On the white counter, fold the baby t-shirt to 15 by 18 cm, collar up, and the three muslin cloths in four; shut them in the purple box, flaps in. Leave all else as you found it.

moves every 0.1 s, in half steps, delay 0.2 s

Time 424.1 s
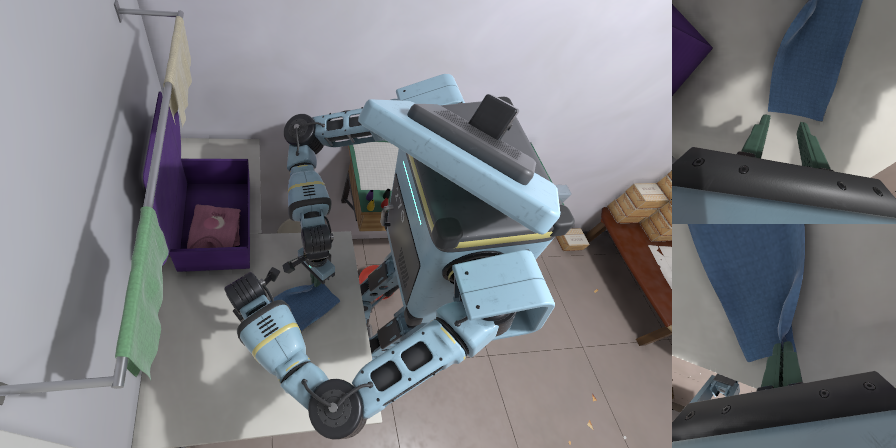C556 R520781376511599488434516574002e503709457 L481765345508598516566507426039e525701277

R513488469491500492500
R513492471491502492500
R515494471491502492500
R514496473492500494500
R514496473492500494500
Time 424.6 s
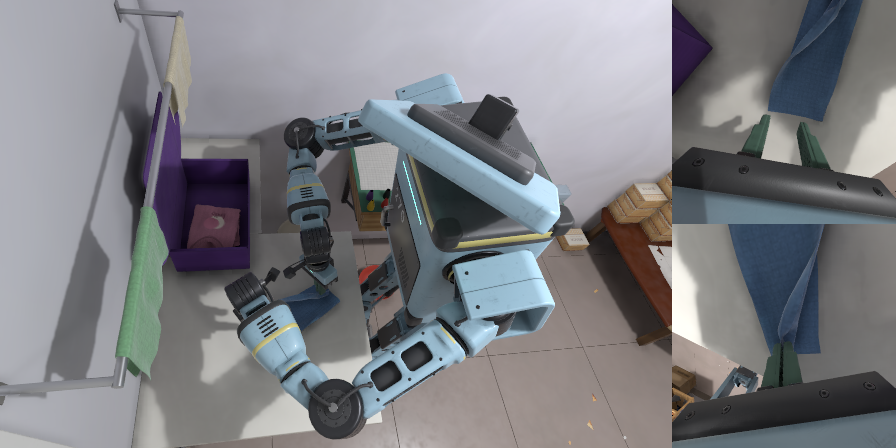C556 R524777368519596480437527572002e503710454 L481765345508598516566507426039e525701277

R514496473492500494500
R512498477494500493500
R509500484494500493500
R506500492493500495500
R503502499493500495500
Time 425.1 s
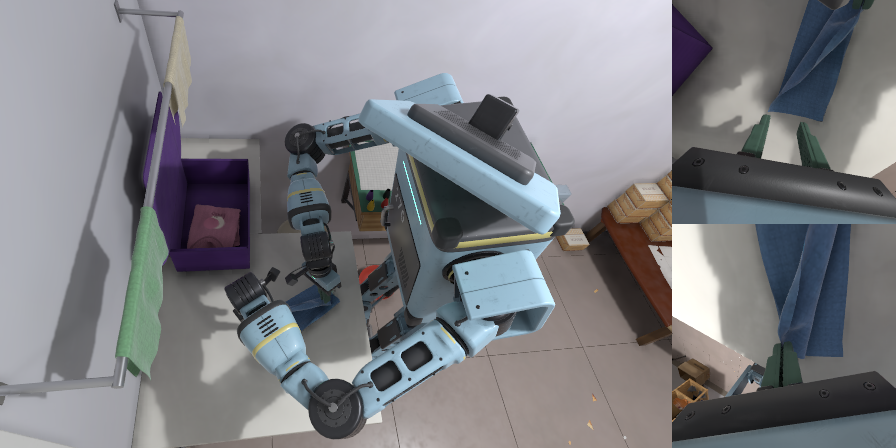C556 R527777362524593474438535570002e504713452 L481765345508598516566507426039e525701277

R499504506493500495500
R496506514493500495500
R497508518493500495500
R496512520493500495500e504500526
R498514521495500496500
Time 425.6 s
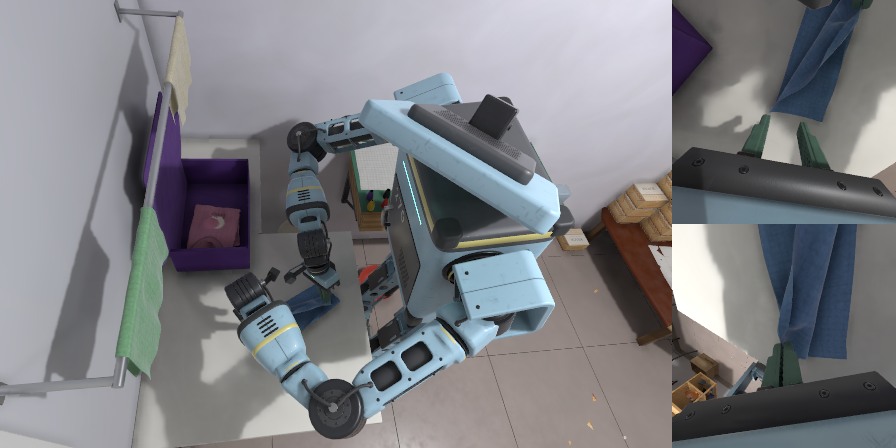C556 R527778364528591468440542568002e506714457 L481765345508598516566507426039e525701277

R497514523495500496500
R498514521495500496500
R496514520495500496500
R498512519497500497500
R499514517497500497500 L500500500
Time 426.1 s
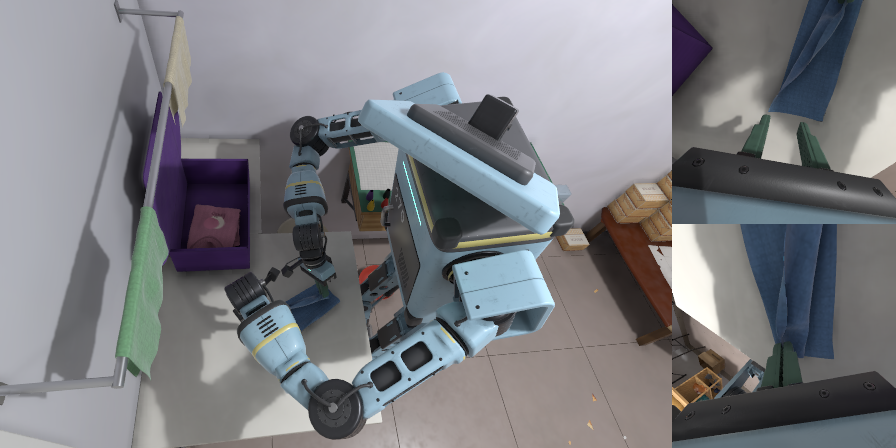C556 R526782369532588464441548566002e508715464 L481765345508598516566507426039e525701277

R500514515497500497500
R499514517497500497500
R499514517497500497500
R500516515497500497500
R501516513497500497500
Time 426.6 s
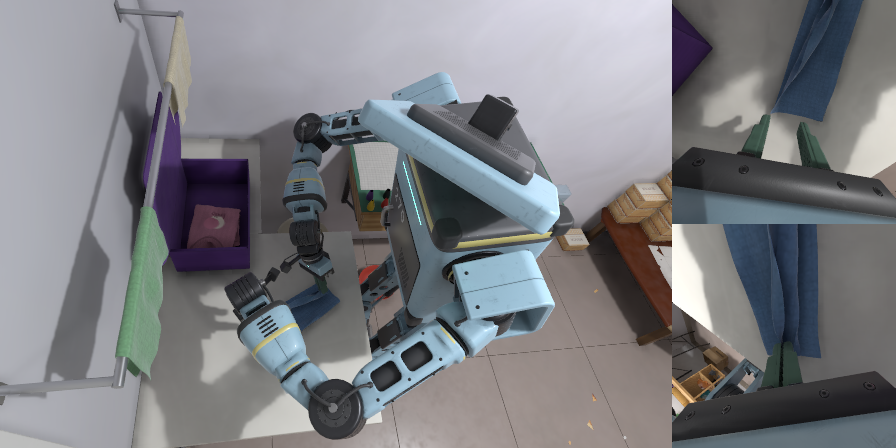C556 R526785374534586462443551564002e510716469 L481765345508598516566507426039e525701277

R501510509
hold
hold
hold
hold
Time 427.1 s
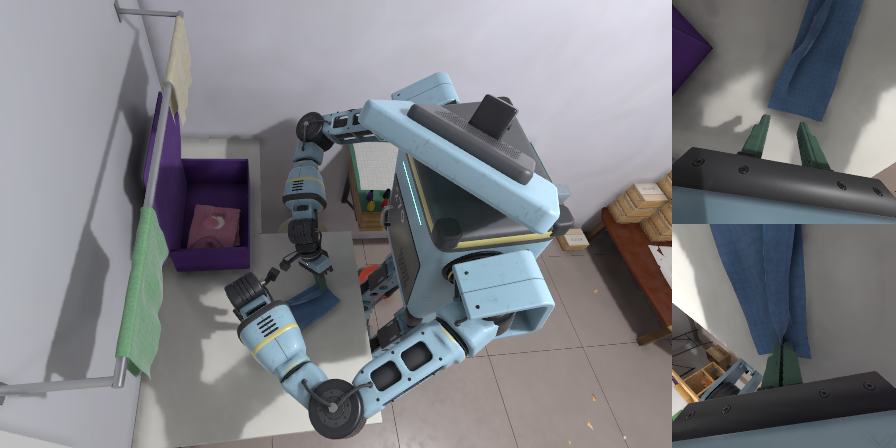C556 R526787376536585461444553564002e511717471 L481765345508598516566507426039e525701277

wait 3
L498518510491504501497
L494534519484508502494
R500500500 L493540525480510502500
L493538521481508503497
L496536520484506502500
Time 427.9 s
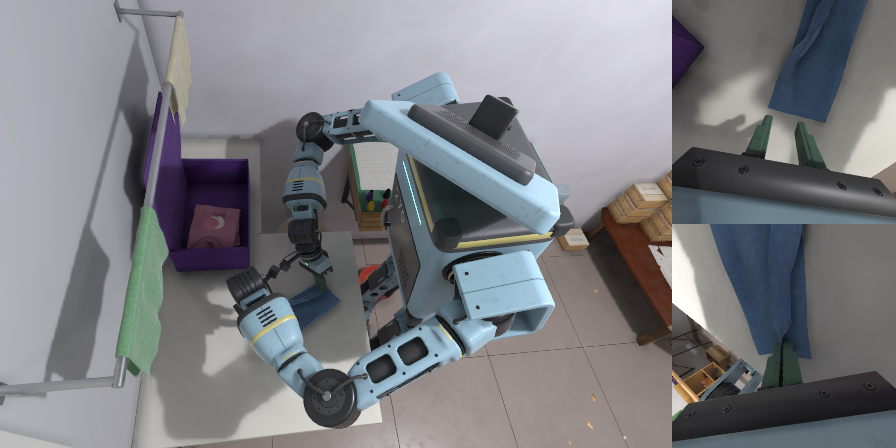C556 R526787376536585461444553564002e511717470 L480771348507600506563500422033e522702284

L497534516487506501496
L495532515488506502500
L496532514491504501497
L498532510494502499500
L499530506496502500500
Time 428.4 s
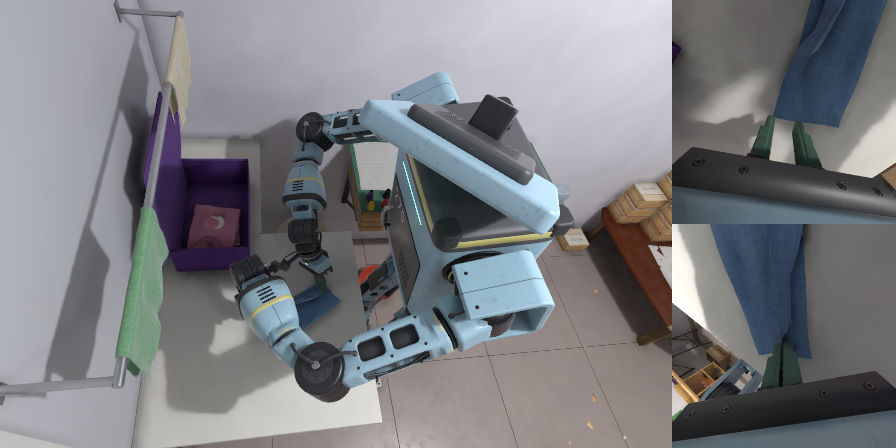C556 R526787376536585461444553564002e511717470 L479780353507600493559491420023e519705296

L500528504
L498526504
L498522504
L501520503
L500516500
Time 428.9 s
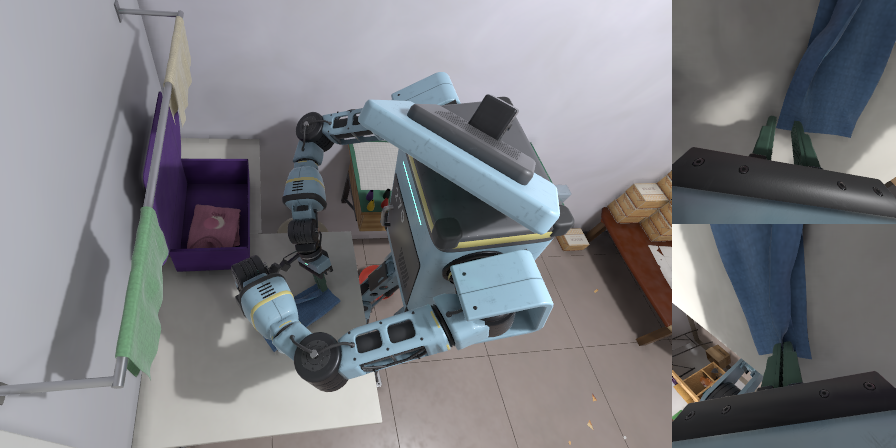C556 R526787376536585461444553564002e511717470 L478787354507599491558489419023e519709300

L500514500
L500510500
L500508500
hold
hold
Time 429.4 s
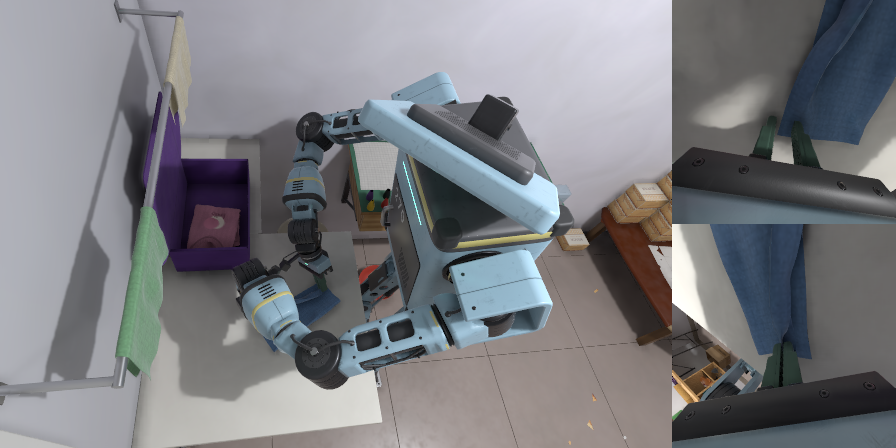C556 R526787376536585461444553564002e511717470 L478790354506599492558489419022e519710301

L500504500500500500497
hold
L501504498500500500496
hold
L503504497
L504504495
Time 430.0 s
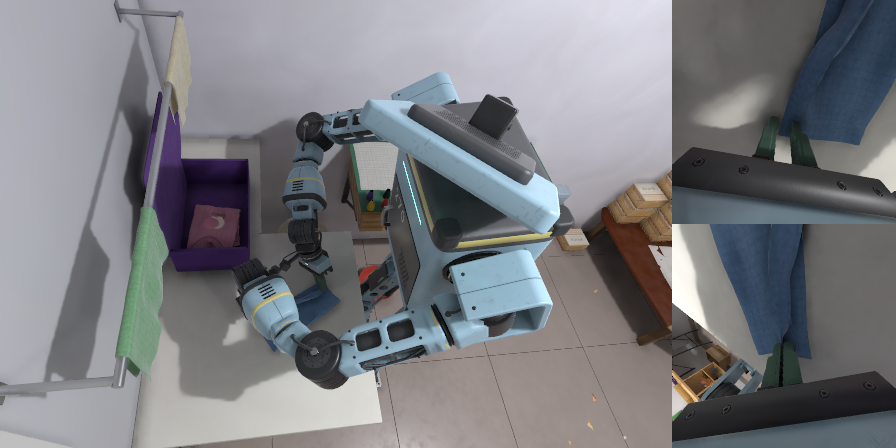C556 R526787376536585461444553564002e511717470 L478790354506599492558490419019e519710301

L504504495498500499495
L505504493
L505504493498500499496
L505504493
L505504493498500499497
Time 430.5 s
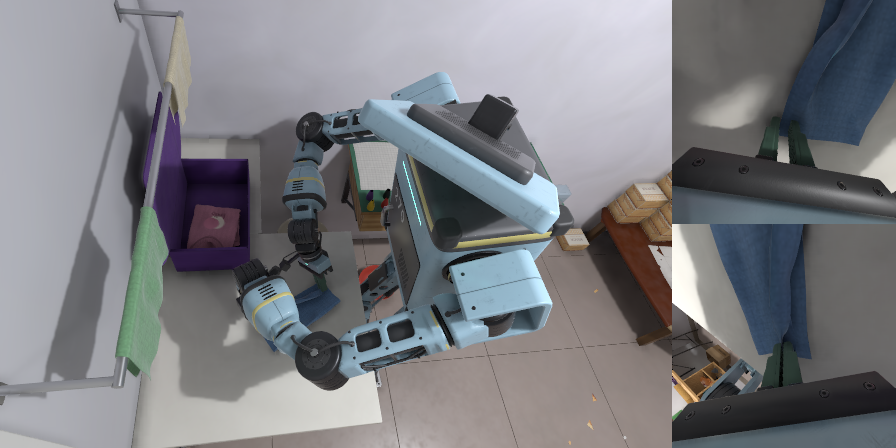C556 R526787376536585461444553564002e511717470 L479790354506600492558490419010e520710300

L506504492
L506504492501500498495
hold
hold
hold
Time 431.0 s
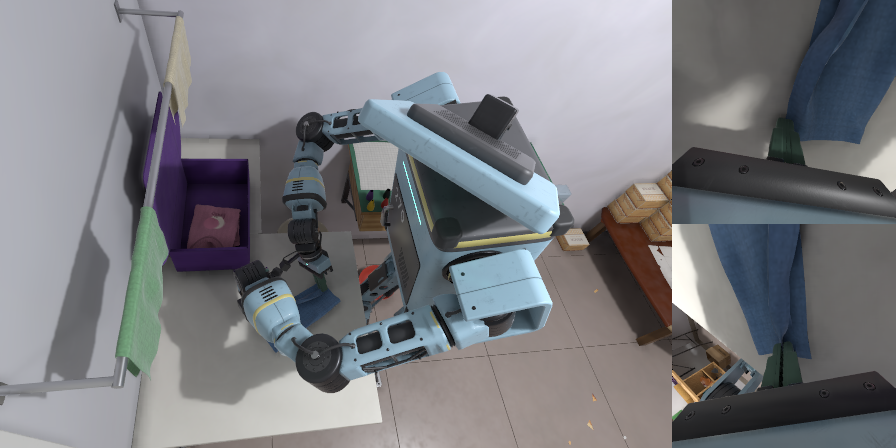C556 R526787376536585461444553564002e511717470 L479790352506599492558490419000e520710299

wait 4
L501494498500500500510
L501484498501500503500
L500480500503500503500
L501484498505500504509
L502490496506500502500
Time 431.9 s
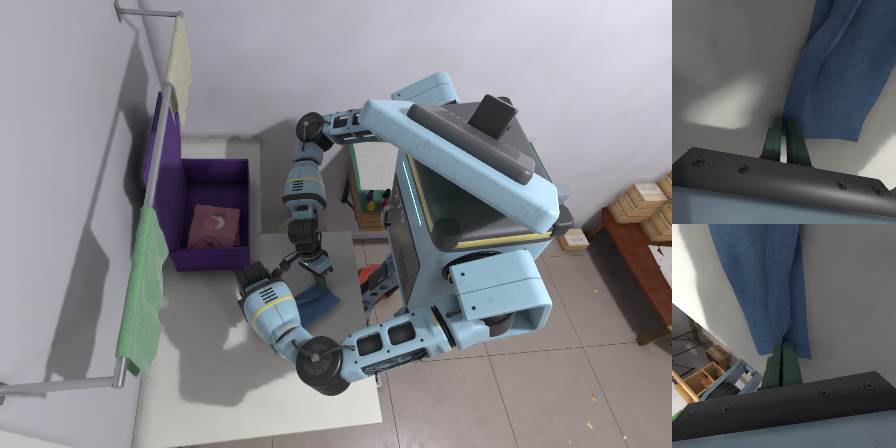C556 R526787376536585461444553564002e511717470 L480788352505600493558491419010e520709297

L505494493506500502510
L508496491505500504500
L511496485505500504509
L513498480506500502500
L515500480506500502500
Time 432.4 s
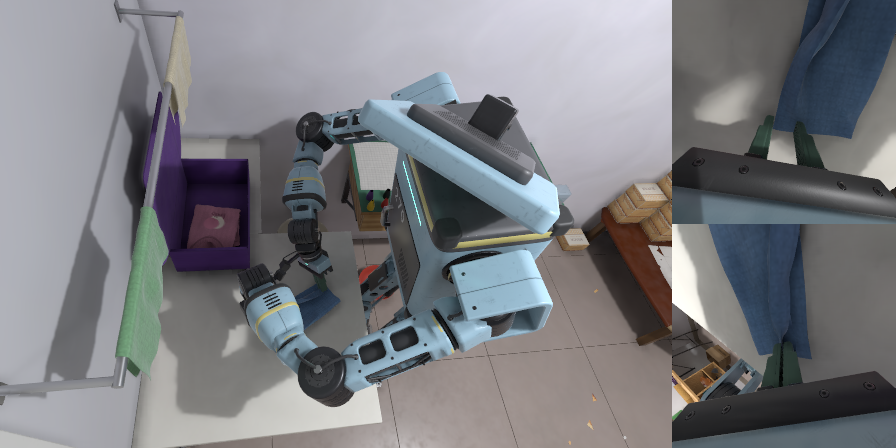C556 R526787376536585461444553564002e511717470 L481786350502600497558497419036e522708290

L510500487
hold
hold
hold
L494504508498500499500
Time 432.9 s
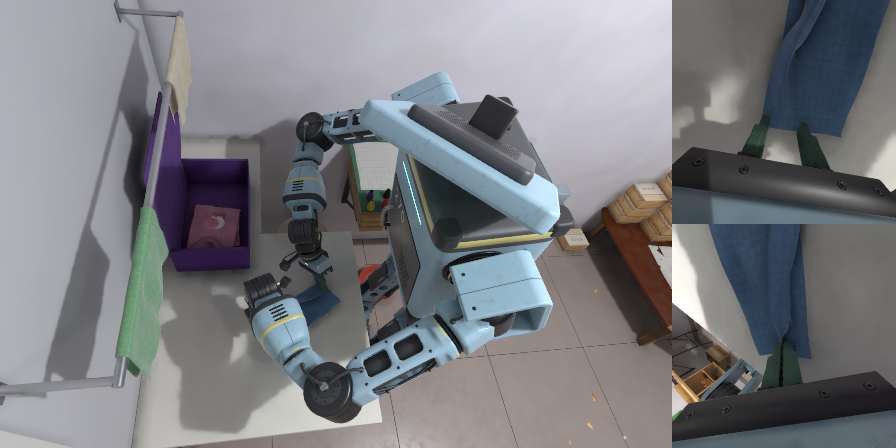C556 R526787376536585461444553564002e511717470 L483786347500600500558500419038e524708285

L489506515496500498500
L488508519495500496500
L487508514
L491510511498500499500
L495510507498500499500
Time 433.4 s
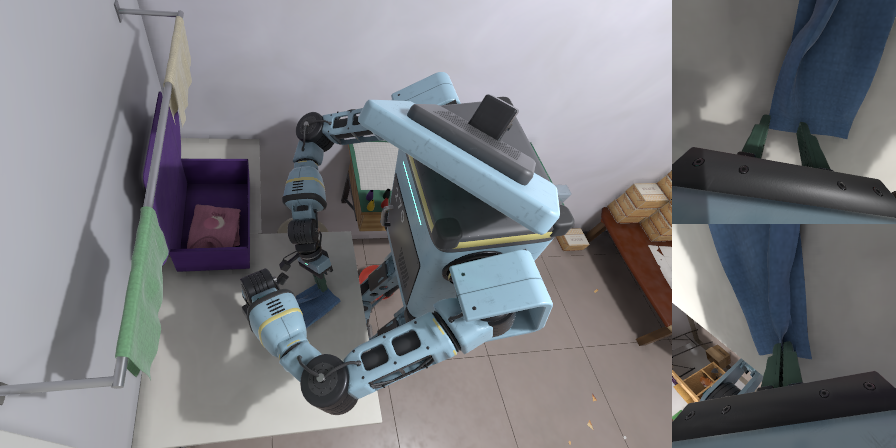C556 R526787376536585461444553564002e511717470 L481787350503600498558497419038e522709291

L498510504
L500510500
L500512500
L500512500
hold
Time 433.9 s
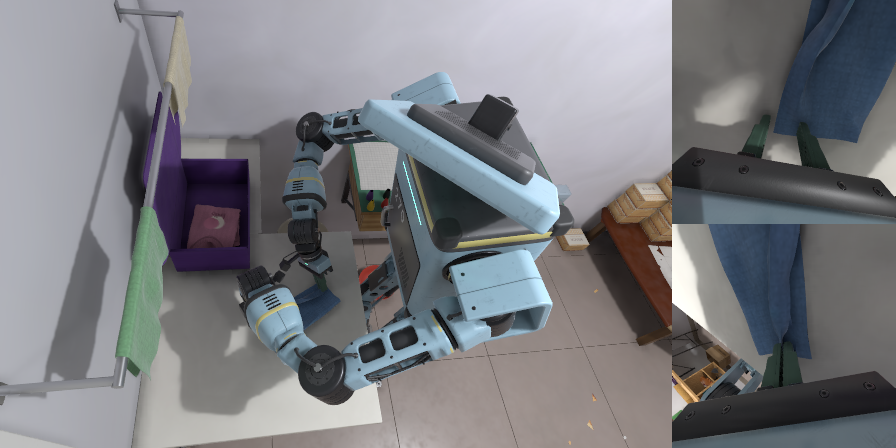C556 R526787376536585461444553564002e511717470 L480790351503600497558496419038e521710294

hold
L503506499500500500497
L503504499500500500495
L503504497
hold
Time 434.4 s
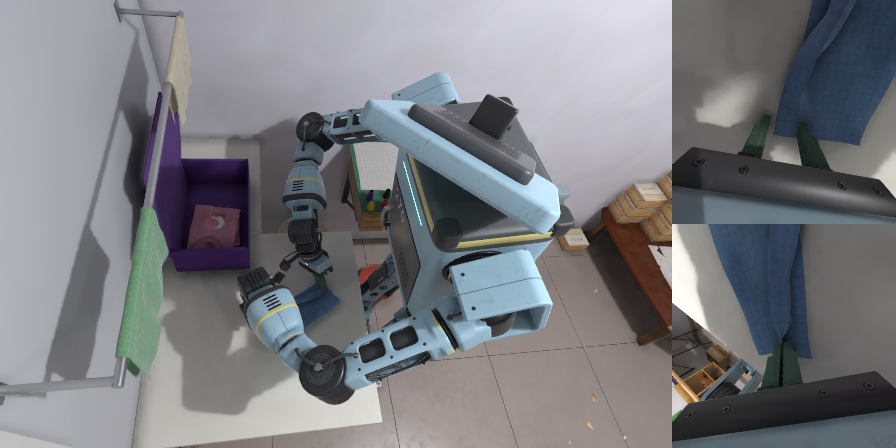C556 R526787376536585461444553564002e511717470 L480791351502600497558496419033e522710294

L504504495
L504504495498500499495
L504504495
L504504495500500500497
hold
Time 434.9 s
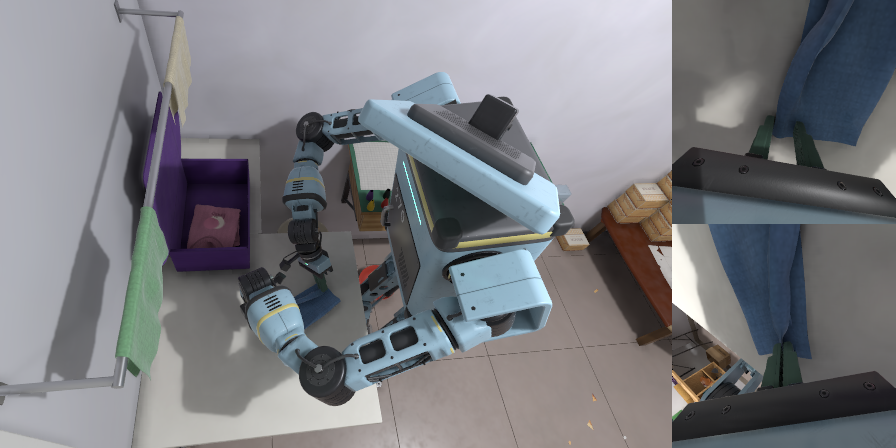C556 R526787376536585461444553564002e511717470 L480790351502600497558496419028e522710293

L502504494501500498497
L502504494
L502506494500500500497
hold
L504506495500500500497
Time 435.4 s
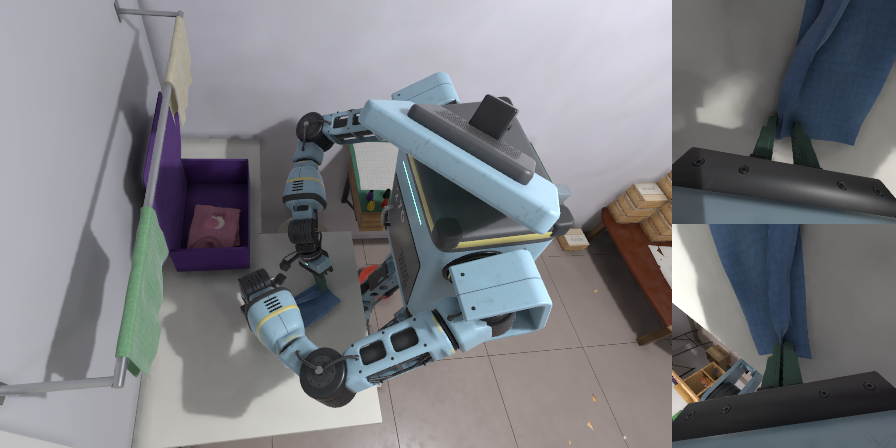C556 R526787376536585461444553564002e511717470 L481790350503600497558496419019e522710292

hold
L504506495500500500497
L505506493
L505506493498500499495
L505506493
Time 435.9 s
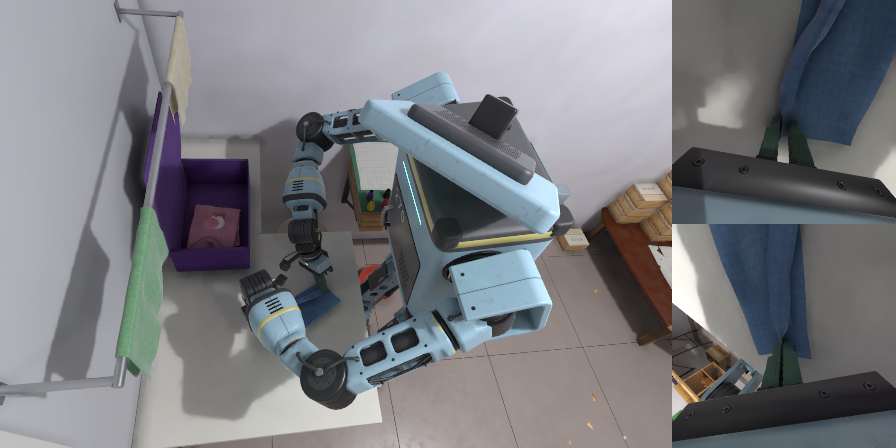C556 R526787376536585461444553564002e511717470 L482790349502600497558496419013e522710291

L504506495500500500495
L505506493
L503506493
L502506494
hold
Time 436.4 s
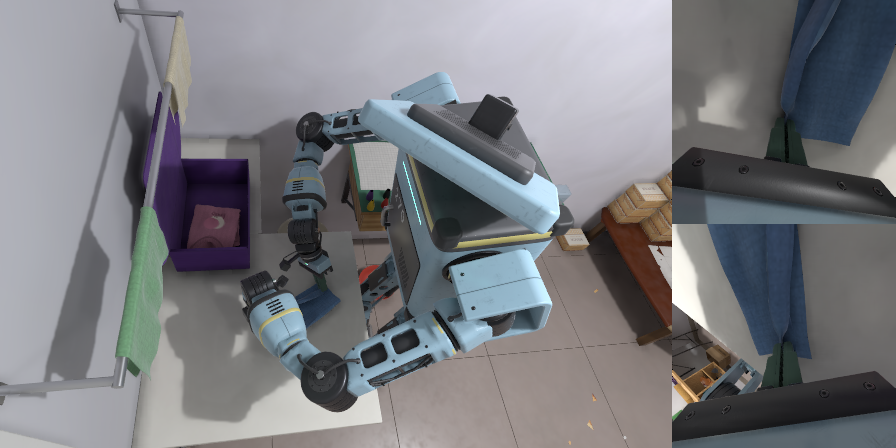C556 R526787376536585461444553564002e511717470 L482790348502600497558496419002e523710290

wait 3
R501492498502510505500 L502498496
R501484498504518511500 L504490495
R503478497505518513500 L504482495
R505478498507514514500 L503478497
R506480496509508515500 L504476495501500498500
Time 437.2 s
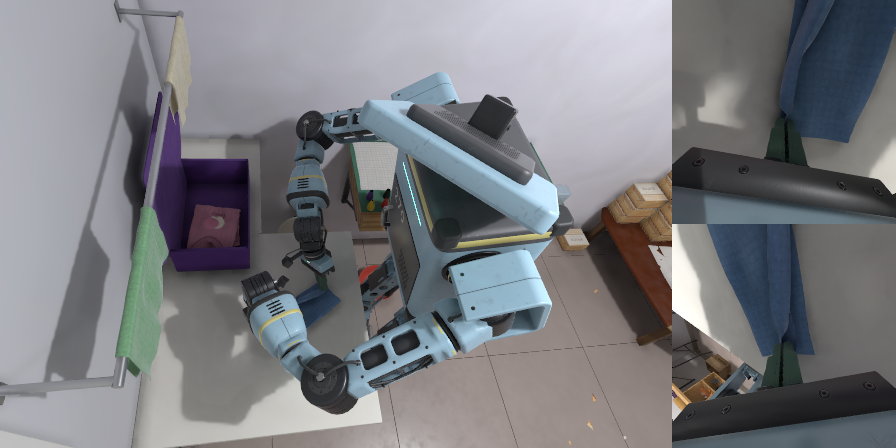C556 R526784375526588460447548570002e511716472 L483788347502600497558496419002e523709289

R505478493509506515500 L507476494502500496500
R505476493509504515500 L507474490502498496500
R506476492512502514500 L510474487502498494500
R507474490513502514500e482488462 L511472485503500493500
R507474488513502514500e480488456 L512472481504500491500
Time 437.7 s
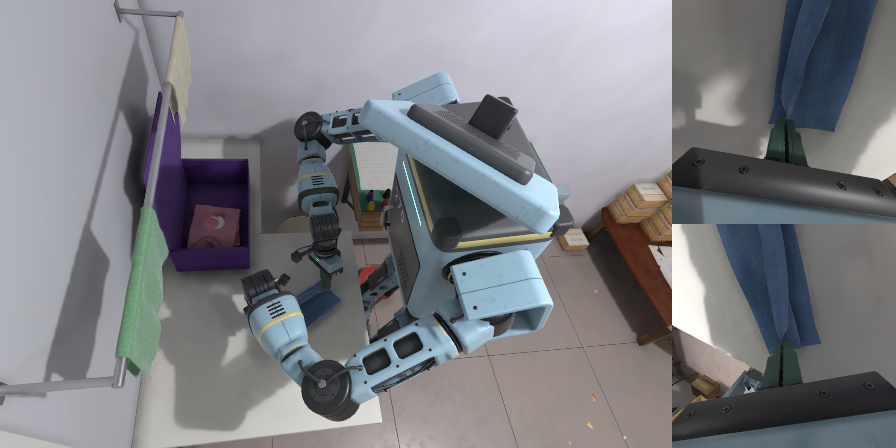C556 R527778374511594467445534577002e509716467 L485782345505600498558495419002e523706285

R507472488515500515500 L515468480504500491500
R509474489513500514500 L517472481502500490500
R506482492509500510500 L507478488502500494500
L504494495502500496500
R500500500
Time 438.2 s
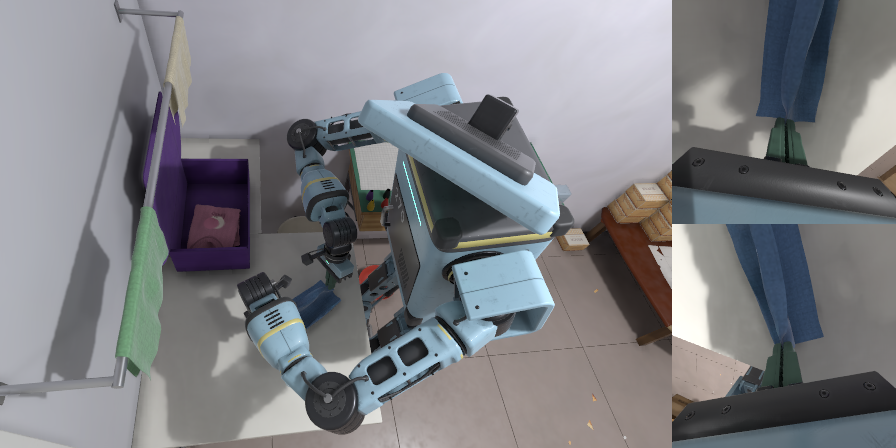C556 R529771371499597477443518580002e505713456 L488774341512599501558493419002e525702279

hold
hold
hold
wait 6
R510484491507496505500 L513486486501496503500
R521468483515494511500 L524472474503494508500
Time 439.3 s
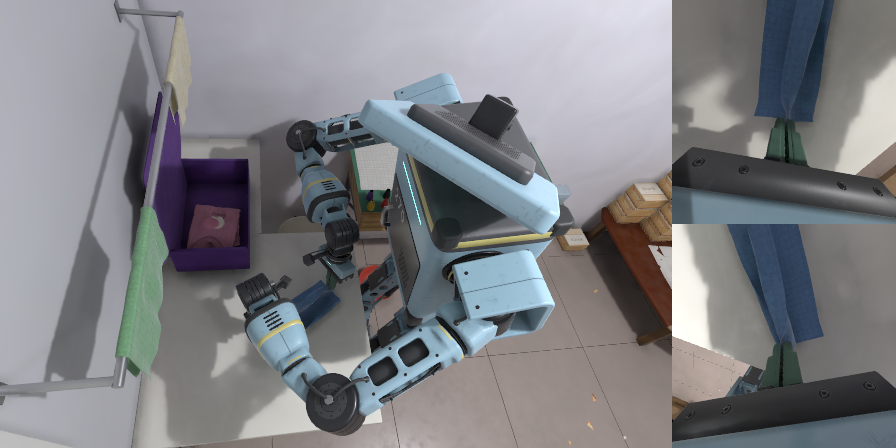C556 R529771371499597478443518580002e505713456 L488774341513599501558493419002e525702279

R525466478517494512500 L528470466503492508500
R525474478515494511500 L528476466504494506500
R522482479512496507500 L523484471502496505500
R522492479508498506500 L522490475503498503500
R522504475505498504500 L524500474503498503500
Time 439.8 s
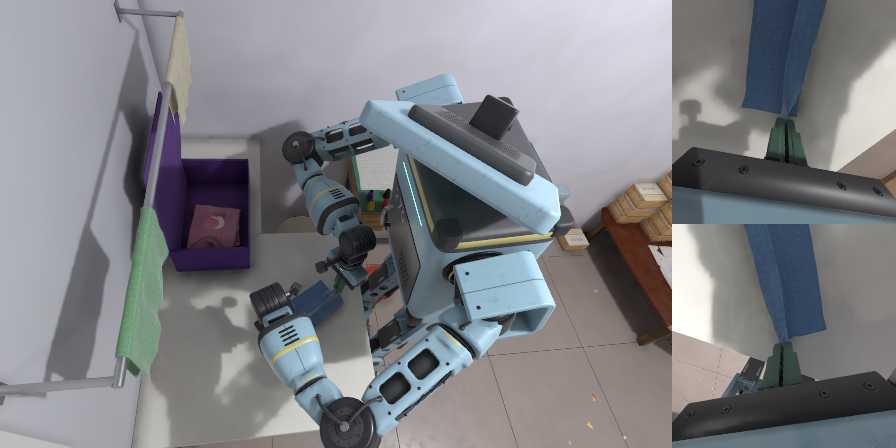C556 R535764366491599490438502578002e503711439 L495768333507600504562499422002e532699267

R525514472505498504500 L523506471503498503500
R524524469 L523512471504500502500
R523530471501500503500 L520514474504500502500
R518528479502500501500 L518514479
R513522486 L510512487
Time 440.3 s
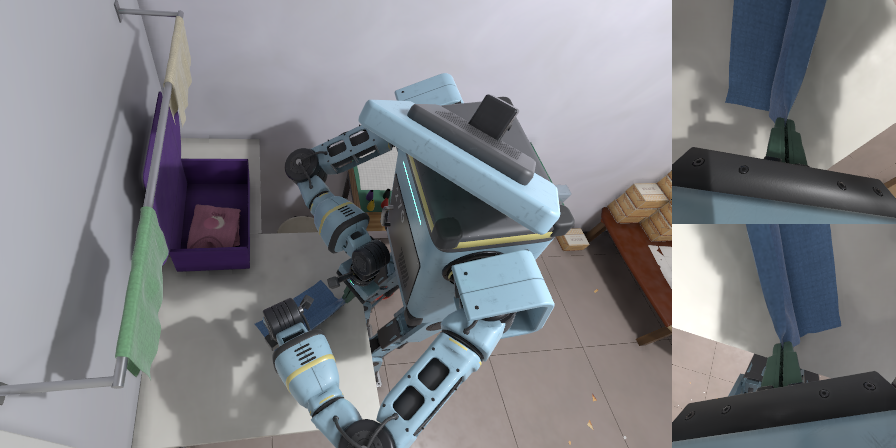C556 R542769358488599493437497578002e506714427 L501769326504600507563503422002e540699259

R502512496497500497500 L501506498496500498500
R492506508490500493500 L494502508493500495500
R486502518483500488500 L486500518489500491500
R483500523479500482500e487498581 L481502524484500487500
R481500524476500479500e490498594 L477502527482500486500
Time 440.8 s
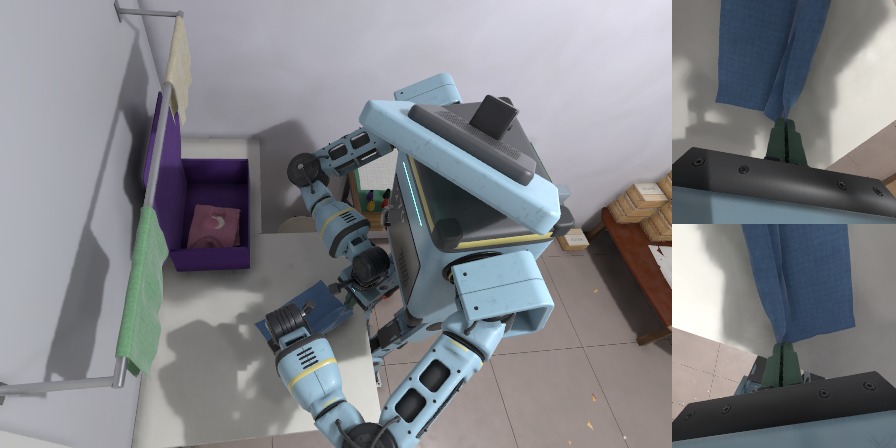C556 R542772358492599488437505578002e506716432 L501771326507600502563497422002e538699261

R479502524476500481500e498500595 L479502528482500486500
R481506524477500483500e506502592 L480504526484500487500
R481508524479500484500 L480506526483500488500
R480516526479500482500 L481516524483500488500
R480520526479502482500 L481522524484500487500
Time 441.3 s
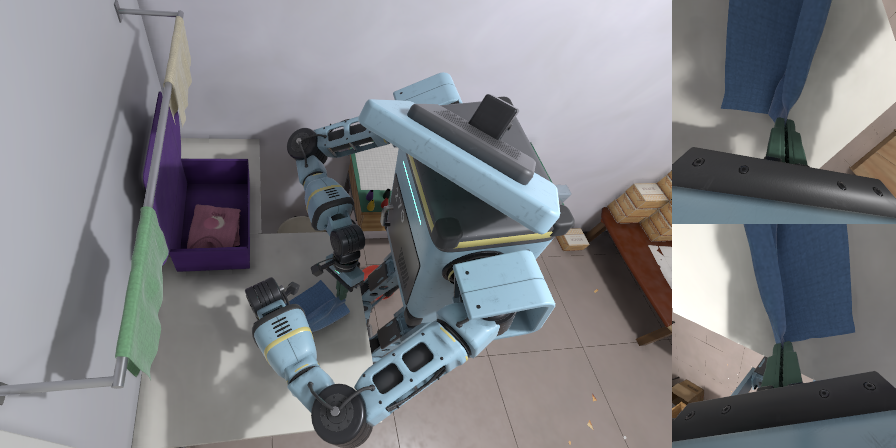C556 R536773365509594467440531574002e506716456 L495772333520597487561477425002e525701277

R481522524480502485500 L481522524486500487500
R482520521482500486500 L482520523487500490500
R485520520484500487500 L486522518488500493500
R486518518485500489500 L487520514490502493500
R487518514487500490500 L487520514491502492500
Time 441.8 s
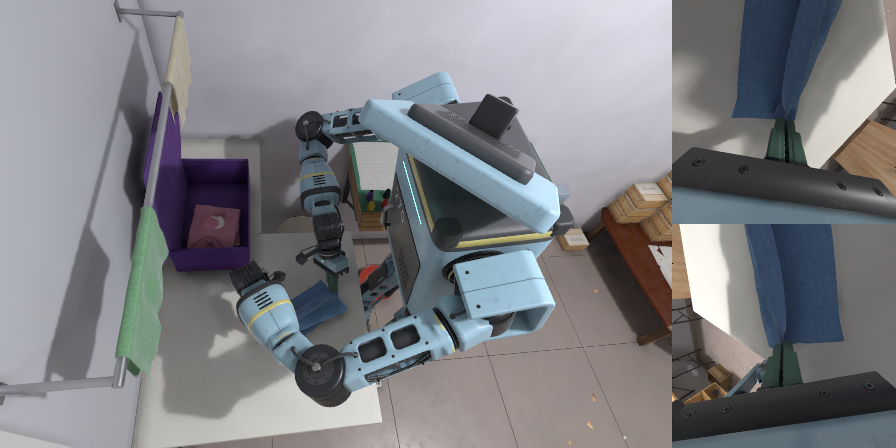C556 R531778371522585452446552567002e512716473 L490778339530592474558461429002e518704295

R487518514488500488500 L489518515491500492500
R490520513488500488500 L489520515490500493500
R492518514487500490500 L490520513490500493500
R493518512489500491500 L491522511490500493500
R491518511490500493500 L492520509492500494500
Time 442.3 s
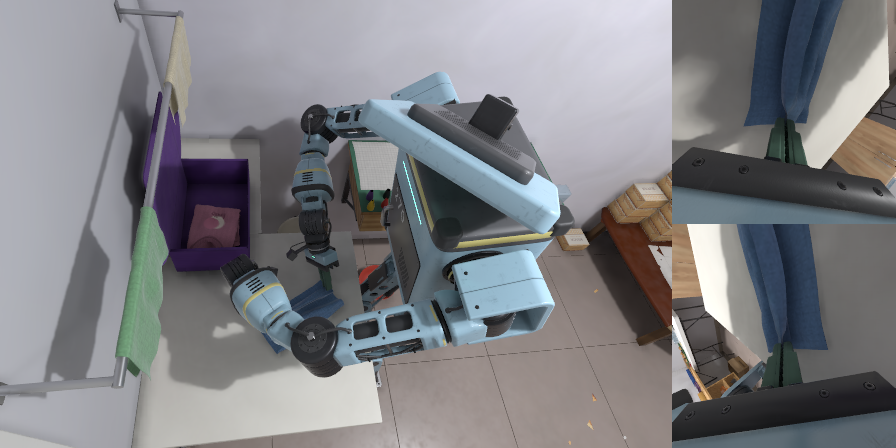C556 R529783375530576442452565559002e515716479 L487783343537587466554450432002e516707309

R492520508490500493500e508504508 L494520508493500495500
R495518507492502494500 L496518505495500496500
R496510505 L498512504
R499504502 L499504502498500499500
hold
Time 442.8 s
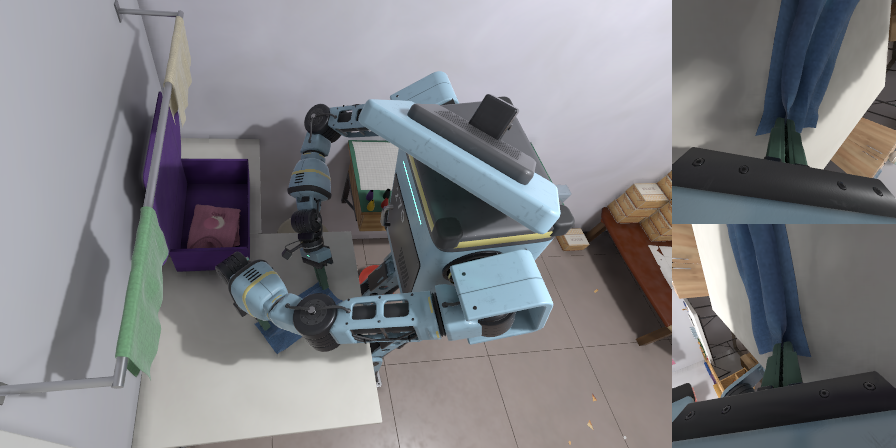C556 R527787377534569436456572554002e518718482 L486788345541583462552444435002e517710321

hold
hold
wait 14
R498500504 L497500501
R496498505 L496498505502500501500
R495498507 L495498507
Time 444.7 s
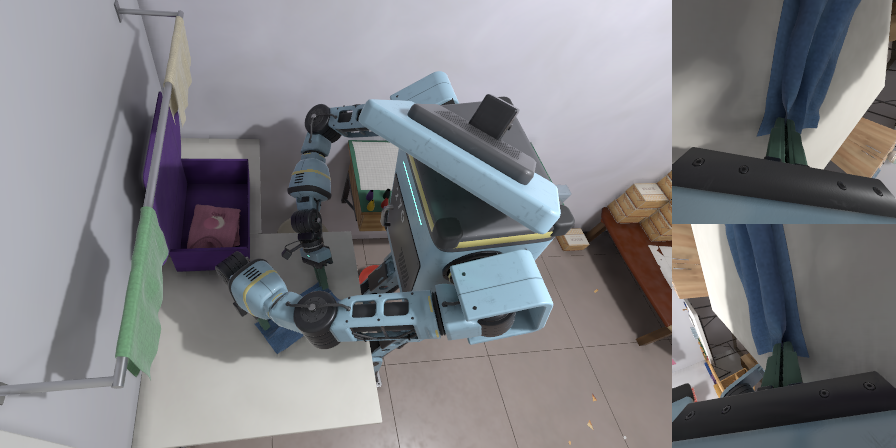C556 R527788377534569436456571554002e518718482 L486788345541583461552444436002e517710322

R495498507502500501500 L494498504
R496500505 L496500505
R496500505 L495498507502500501500
R495500507 L495498507
R495498507502500501500 L494498504501500503500
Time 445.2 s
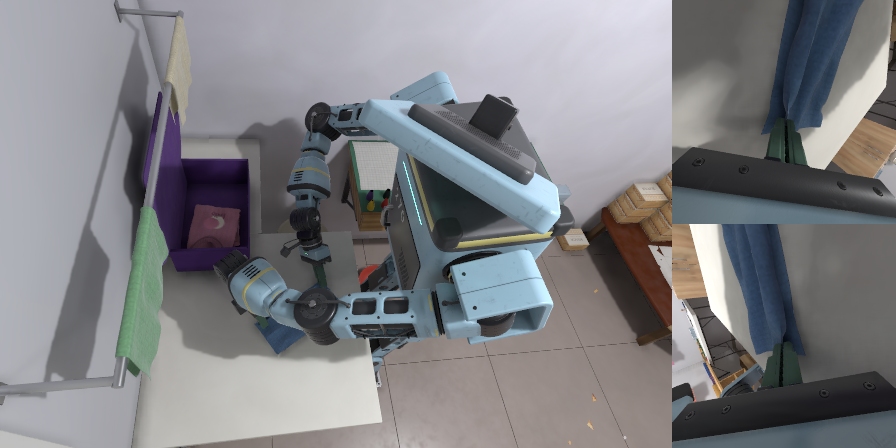C556 R526787378533570437456571555002e518717483 L484788346540583462552445435002e517709324

R495498507 L496500505
R495498507 L496500505
R495500507501500503500 L495500507502500501500
R496500505 L495498507
R498500504
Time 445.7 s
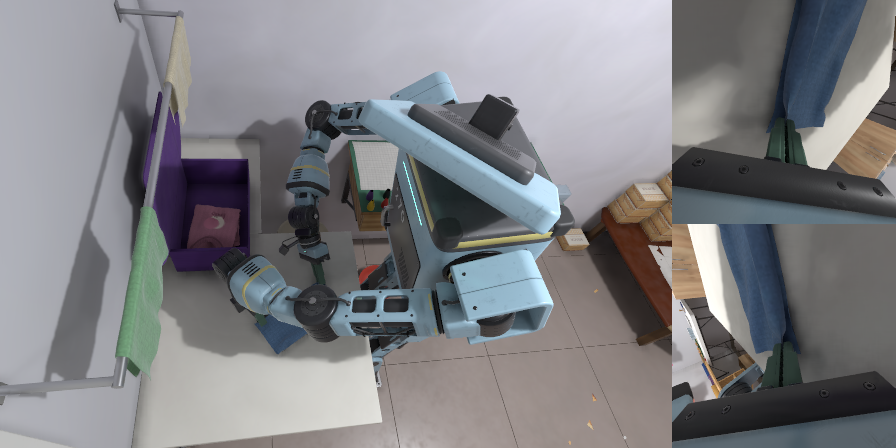C556 R524787380532571438455570556002e518716484 L483788348539584463553447434002e517709325

hold
hold
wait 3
R500500500500500500510 L500500500500500500510
R500500500500500500506 L500500500500500500506
R500498500500500500507 L500500500500500500506
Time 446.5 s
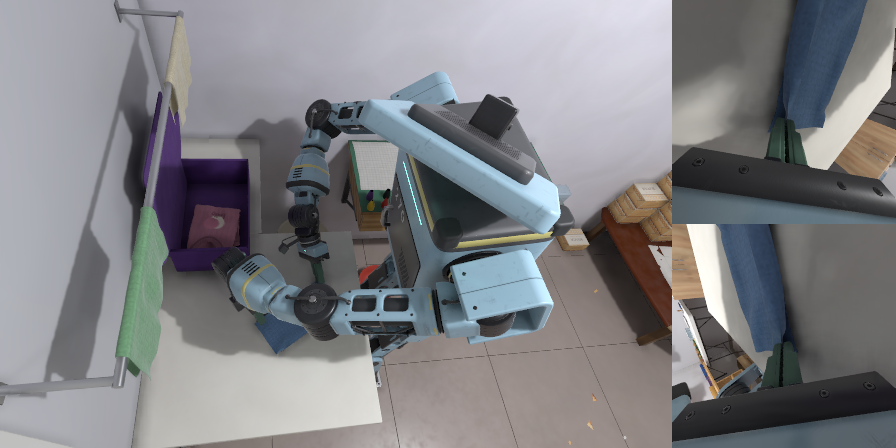C556 R524787381532571438455569556004e518716484 L483787348539585464553447434005e517709326

hold
R500500500500500500506 L500502500500500500505
R499500502 L499502502
hold
hold
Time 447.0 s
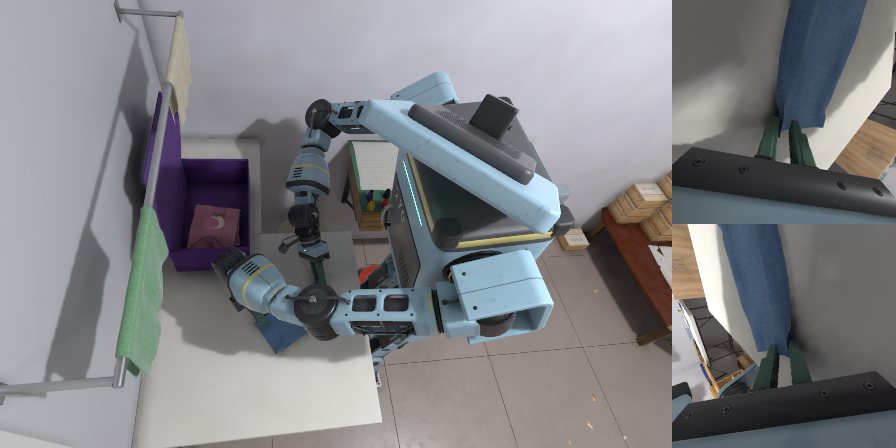C556 R524787381532571438455569556016e518716484 L483787348539585464553447434016e517709326

hold
R497500503 L497500503502500501500
R494500508 L494500508504500502500
R491500511 L493500512505500504500
R490500513 L490500513508500506500
R487500514 L487500514510498507500
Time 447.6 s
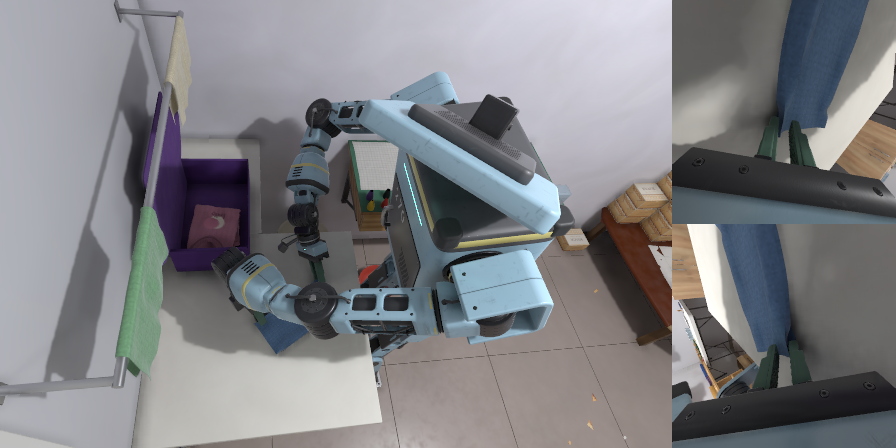C556 R523787382532571438455569556016e518715485 L482788349538586465554449433016e517709327

R487500516500500500503 L487500514510498507503
R488500517500500500503 L489500515511500505500
R489502515 L490500513511500505500
R488502512 L491500511511498505500
R489498510502500501500 L491498507509498504500
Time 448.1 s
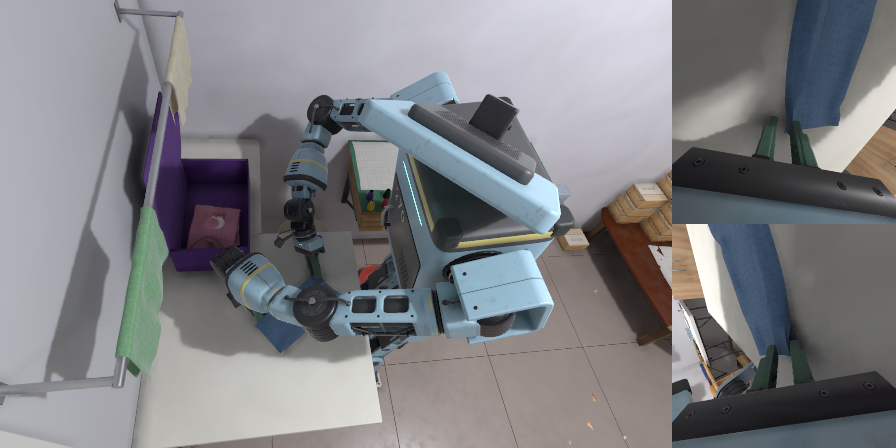C556 R520786386532571438455569556019e519714488 L479787353534590473557458429019e516708324

R492494509504500502500 L491494505509498504500
R493486506506500507503 L491486505509500504503
R493476506510502511500 L492480503510500502500
R493470506514502513500 L492474503510498502500
R495468507514502513500 L494470504510498502500
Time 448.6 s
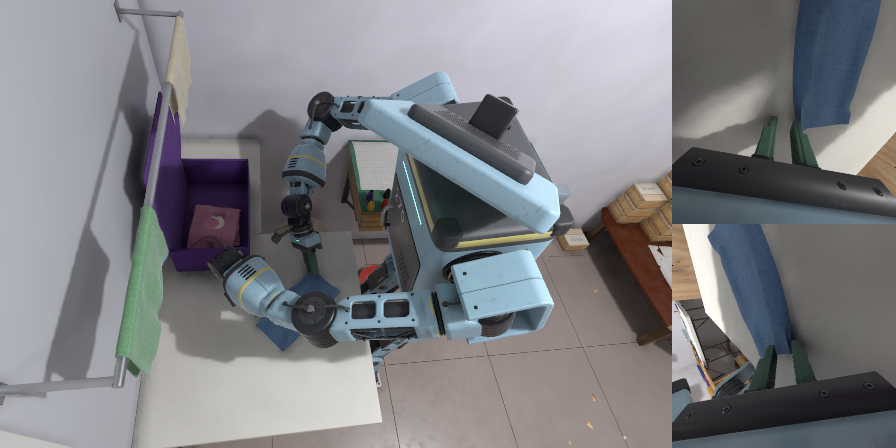C556 R517784389530574440453566558022e518710490 L476785355530594482559467426022e516706319

R496470505513502514504 L495470502510498502504
R495472502513500514500 L497474501511498500500
R492476499512498512500e482480490 L498476499510496502500
R491480496510496513500e481480488 L500478496510494502500
R489482495508492512503e484484487 L502480490510490502503
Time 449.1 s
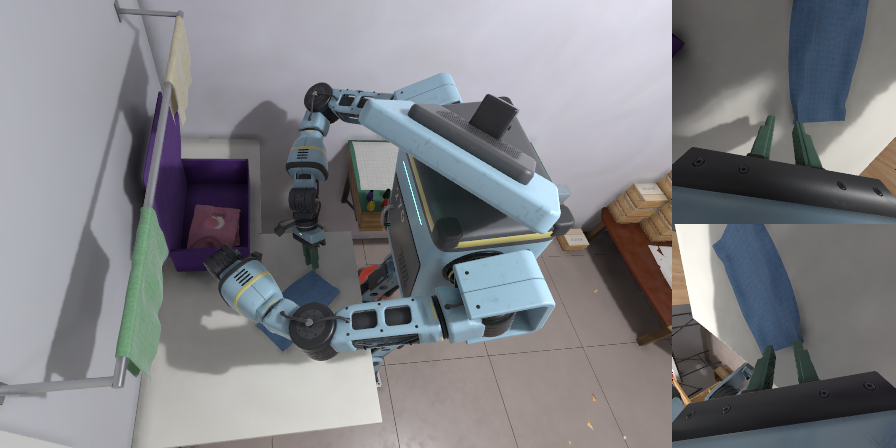C556 R516776390518585450446551567026e514704489 L475778356529595492561475425026e515703311

R489482495508486512500 L505482485510486502500
R486482492507482514500 L507482479510480502500
R485482489506478516500 L509482473508476501500
R483482488504474515503 L511482470508472501503
R483484488504472515500 L512482468508470501500
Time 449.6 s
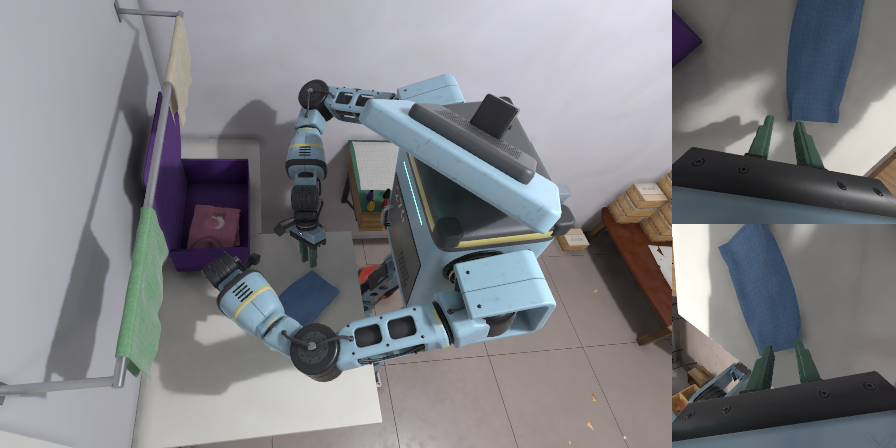C556 R513772388513590458433539563029e509700485 L476773352527596504571483432029e517702297

R481486488504472517500 L512484466508468501500
R482486486504470517500 L513484464506466501500
R480486485503468514503 L515486465506466501503
R480488485503468514500 L515488465506464501500
R479490484501468513500 L514488467506466501500
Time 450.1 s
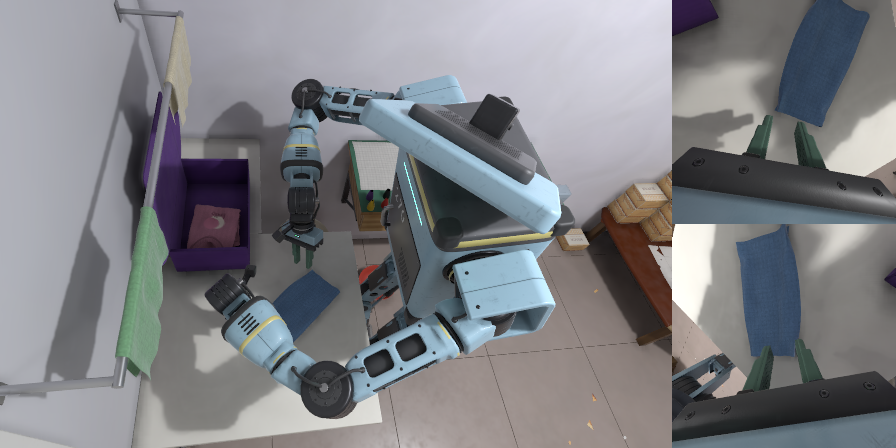C556 R508767385509593464414525544035e504696478 L479768343522596517588488454035e524702280

R479492482500468511500e482480475 L513490469506468501500
R479492482501470509503 L514494473506468502503
R481496483501474509500 L513496480504470502500
R481498483499476506500 L512496483504474502500
R479500482498476504500 L510500487504476502500
